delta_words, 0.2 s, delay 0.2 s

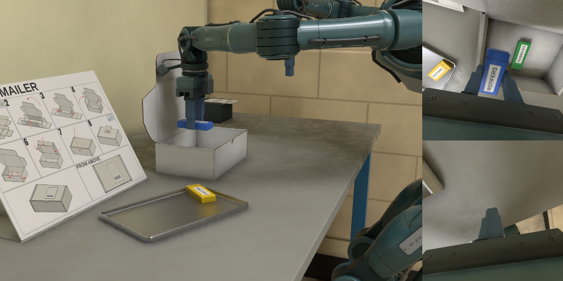R 236 184 1613, 4 100 7, 56 -8 82, 0. L -39 281 1327, 0 100 0, 43 0 90, 35. Base. Camera 416, 0 24 97, 100 0 0

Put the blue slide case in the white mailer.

R right 0 L down 87 away 25 ccw 3 close 5 B500500500
